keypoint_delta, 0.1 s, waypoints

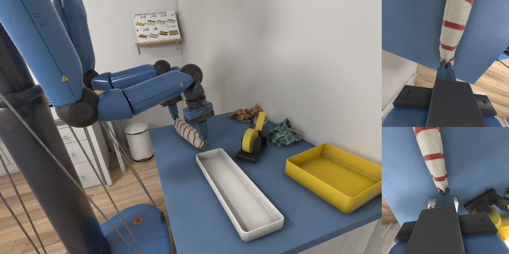R 14 333 625, 11 99 5, 88 -12 46, 4. L -107 332 844, 11 99 6, -88 12 -45, 4. Base. Camera 397, -4 42 91, 100 10 0

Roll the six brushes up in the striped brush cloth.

R500491503511498504503498500 L505489502501501501509499505 B500501500
